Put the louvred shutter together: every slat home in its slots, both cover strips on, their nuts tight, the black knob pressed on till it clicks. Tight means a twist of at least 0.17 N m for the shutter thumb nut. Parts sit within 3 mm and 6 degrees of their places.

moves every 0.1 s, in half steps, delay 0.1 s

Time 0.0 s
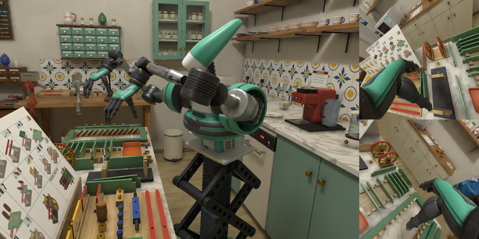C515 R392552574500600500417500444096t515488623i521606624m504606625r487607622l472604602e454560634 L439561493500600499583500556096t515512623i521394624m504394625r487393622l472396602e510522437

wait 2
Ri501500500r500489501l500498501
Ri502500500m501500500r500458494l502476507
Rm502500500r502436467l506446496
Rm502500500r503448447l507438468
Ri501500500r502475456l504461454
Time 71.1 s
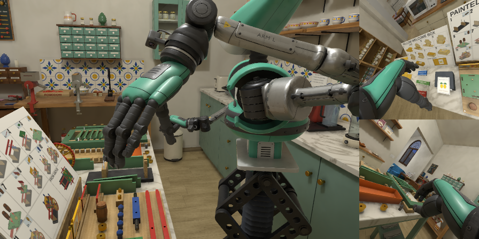C515 R476597566434570528436429529014t515532625i524561625m506561626r490540566l479539560e587554596 L480536347500600500573500569096t515512623i521394624m504394625r487393622l472396602e580513356

Re486496512 L502524501e500528504
R500500500 L503518499e502522504
L503510499
hold
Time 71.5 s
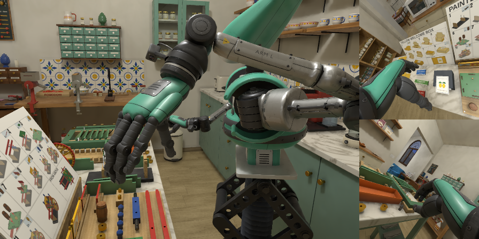C515 R476597566434570528436429529014t515532625i524561625m506561626r490540566l479539560e584553599 L480541347499600500573501569096t515512623i521394624m504394625r487393622l472396602e580519357

hold
hold
hold
R475502494501494491500
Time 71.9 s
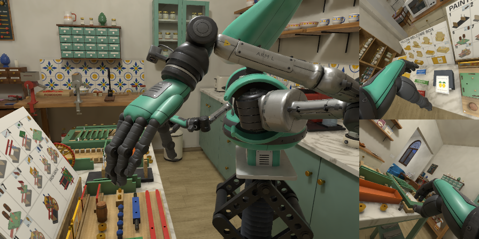C515 R476597566434570528437428529014t515532625i524561625m506561626r490540566l479539560e584552599 L480541347499600500573501569096t515512623i521394624m504394625r487393622l472396602e580519357

R450502486499488483500
R424500479498482476500
R410500475496480472500
R398500471495476469500
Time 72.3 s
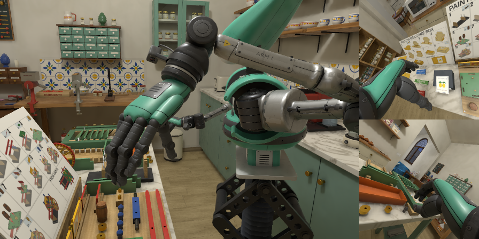C515 R468598564440576524428436525014t515532625i524561625m506561626r490540566l479539560e582561597 L480542347499600500573501569096t515512623i521394624m504394625r487393622l472396602e580519357

R396500467496474467500
R394498466496472467500
R393498468496474467500
R393498468496474467500
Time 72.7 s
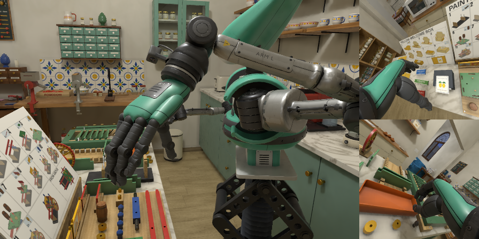C515 R448599558456589513412454514014t515532625i524561625m506561626r490540566l479539560e564573592 L480542347500600500573501569096t515512623i521394624m504394625r487393622l472396602e580519357

R393500468496474467500
R395500469496474467500
R395500469496474467500
R395502469496476467500
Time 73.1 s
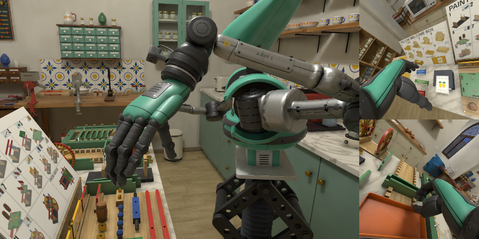C515 R428600551476597505403476499014t515532625i524561625m506561626r490540566l479539560e539574584 L480542347500600500573501569096t515512623i521394624m504394625r487393622l472396602e580519357

R399508469497478470500
R419512476497482477500 L500500500
R440514482498486485500
R470510491500492493500
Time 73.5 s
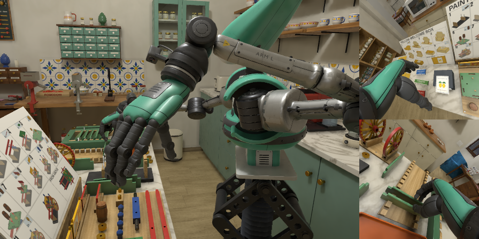C515 R409602545497600500401497484014t515532625i524561625m506561626r490540566l479539560e516566569 L480542347500600500573501569096t515512623i521394624m504394625r487393622l472396602e580519357

R489504495
hold
hold
hold
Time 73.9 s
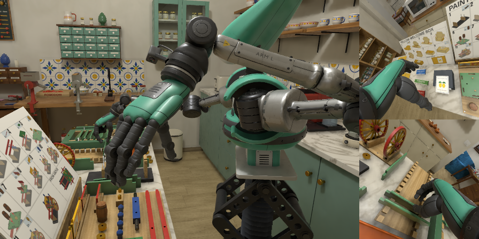C515 R406603544500600500402500481014t515532625i524561625m506561626r490540566l479539560e511563563 L480542347500600500573500569096t515512623i521394624m504394625r487393622l472396602e580519357

hold
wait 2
R503500499
hold
hold
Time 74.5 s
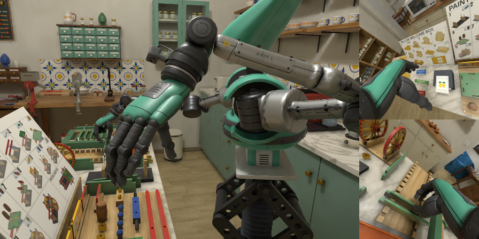C515 R406603544500600500402500481014t515532625i524561625m506561626r490540566l479539560e512564564 L480542347500600500573500569096t515512623i521394624m504394625r487393622l472396602e580519357

hold
R500512500
R500524500
R500530500
R500522500
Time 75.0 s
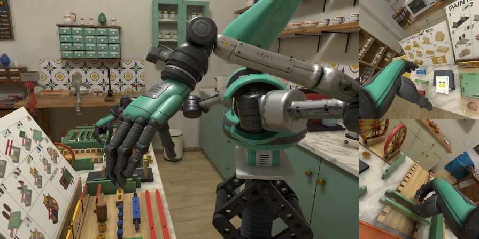C515 R406605544500600500402500481014t515532625i524561625m506561626r490540566l479539560e512564563 L480542347500600500573500569096t515512623i521394624m504394625r487393622l472396602e580519357

R500518500
R500516500t500505499i500498500m500497499
R502512501t500507499i500496500m500495499
Ri500496500m500495500
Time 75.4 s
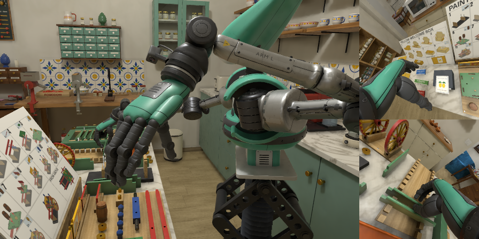C515 R406609544500600500402500481014t515532625i524561625m506561626r490540566l479539560e512566563 L480542347500600500573500569096t515512623i521394624m504394625r487393622l472396602e580519357

R503500502t500504500i500495500m500496500
Rt500498500i500495500m500501500
Rt500501500i500499500m500499500
R500496500t500506498i499499499m500497499l500500499
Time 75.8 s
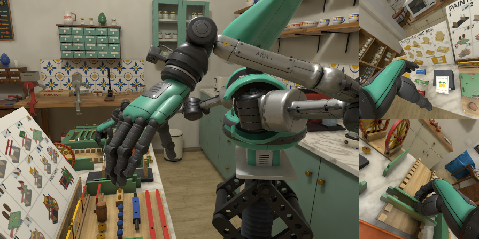C515 R406610544500600500402500481005t515537625i524556626m506557625r490540566l479539560e513566563 L480542347500600500573500569096t515512623i521394624m504394625r487393622l472396602e580519357

R500476500t501513496i499497498m500495498r500500497l500500498
R500452500t501514495i498495498m500494497l501500497
R501426498r500500497e492470514
R503414499i499494498m500494497r500500497l501501497
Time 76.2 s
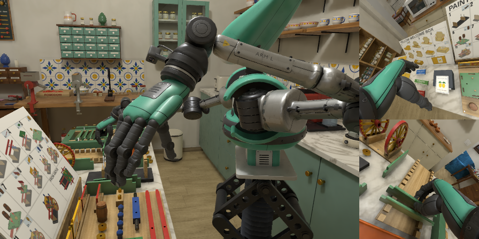C515 R406606544500600500402500481003t515538624i524556625m506556625r490540564l479539558e512565564 L480542347500600500573500569096t515512623i521394624m504394625r487393622l472396602e580519357

R502414501r500500497
R500432500t501511496r500500497l500500498
R500460500r500500497l500500498
hold
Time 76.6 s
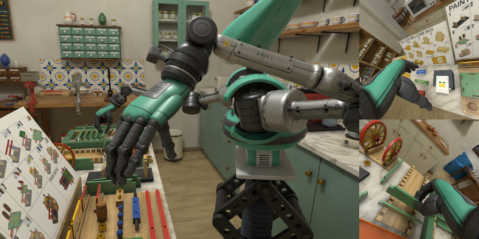C515 R406590544500600500402500481003t515539624i524556625m507556625r490540561l479540555e511559566 L480542347500600500573500569096t515512623i521394624m504394625r487393622l472396602e580519357

R500498500501500498500r500501498l500501498
hold
hold
R500498500r500501498l500501499 L500502500
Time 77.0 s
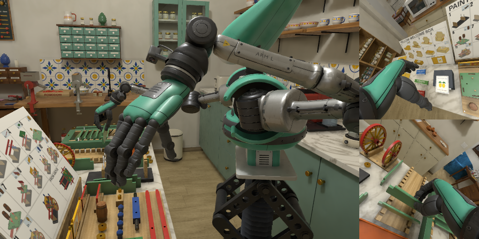C515 R406588544500600500402501481003t516539624i524556625m507556625r490540558l479540552e510558565 L480542347500600500573500569096t515512623i521394624m504394625r487393622l472396602e580519357

Re500506504 L500508500e503496507
R502496501e496512507 L500518500e504500512
Rr499502499l500501499e494522510 L499526502e503510514
Re492526509 L499532502e503518514
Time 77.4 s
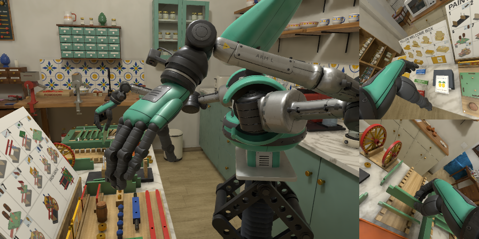C515 R406588544501600500402501481003t516539624i524556625m507556625r491541557l479541551e510559566 L480544347500600500573500569096t515512623i521394624m504394625r487393622l472396602e581519359

Re489528510 L499538502e502524515
Re488530509 L501538498e502528515
R500498500e488530509 L501536498e502530515
R500498500e489526507 L501532498e502528515
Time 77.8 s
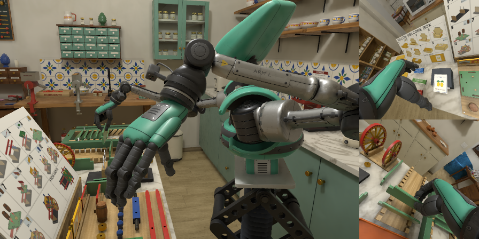C515 R406588544500600500402500481003t516539624i524556625m507556625r490543556l478542551e508564568 L479551347500600500573500569096t515512623i521394624m504394625r487393622l472396602e581523362

R500500500e491522506 L502526501e502524513
Re492516505 L502518501e504514509
L503508499
hold
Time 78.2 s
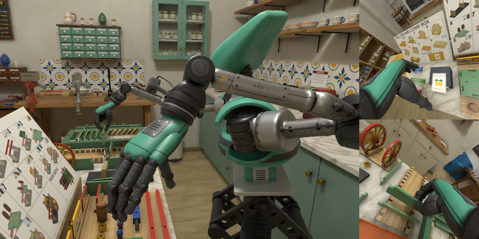C515 R406588544500600500402500481003t516539624i524556625m507556625r490543556l478542551e506569569 L480557347500600500573500569096t515512623i521394624m504394625r487393622l472396602e582528364

hold
hold
hold
hold
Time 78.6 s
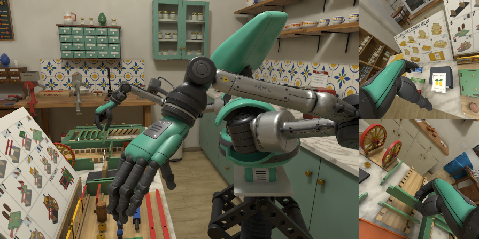C515 R406588544500600500402500481003t516539624i524556625m507556625r490543556l478542551e506569569 L480557347500600500573500569096t515512623i521394624m504394625r487393622l472396602e582528365

R502504527499500509500
R505506557497498520500
R508510591494498529500
R509512608494500534500
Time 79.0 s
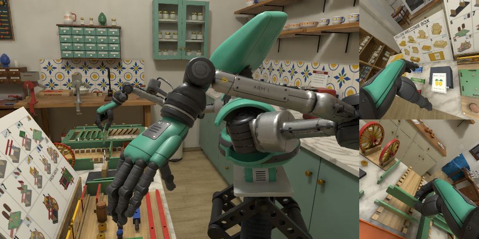C515 R406589549494600500402495481003t516539624i524556625m507556625r490543556l478542551e509572573 L480557347500600500573500569096t515512623i521394624m504394625r487393622l472396602e582528365

R510514618493500538500
R508514617495498539500
R508514617495498539500
R507514619493500538500
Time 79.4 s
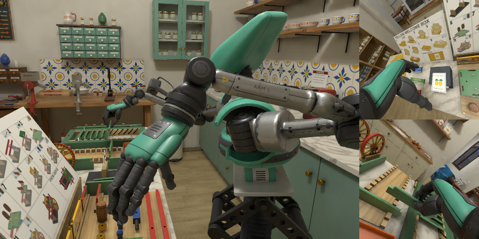C515 R407591571470595496407470480003t516539624i524556625m507556625r490543556l478542551e523579583 L480557347500600500573500569096t515512623i521394624m504394625r487393622l472396602e582528365

R506514621492500540500
R505516618495500539500
R506522614496500537500
R505530599496500533500
